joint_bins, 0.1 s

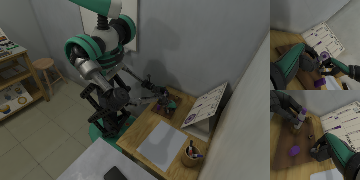R joints 64 18 -101 75 48 -28 26, 476 72 38, 3 3 -100, 60 80 4, 6, tips 15 29 124, 17 56 126, 6 44 71, -10 40 62, -21 39 57. L joints -22 5 0 88 -21 29 113, 412 172 82, 66 -75 0, -75 -66 1, 15, tips 15 -28 124, 24 -58 125, 6 -59 125, -10 -43 56, -22 -42 51. Torso joints 319. Base. Camera 588 -732 916, -33 68 -66, 89 45 1

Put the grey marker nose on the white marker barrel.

128 128 128 128 128 128 128 0 128 124 130 127 132 130 128 128 128 128 128 127 128 128 128 128 128 128 128 128 128 128 2 128 128 128 128 128 128 128 128 128 128 128 128 128 128 128 128 128 128 128
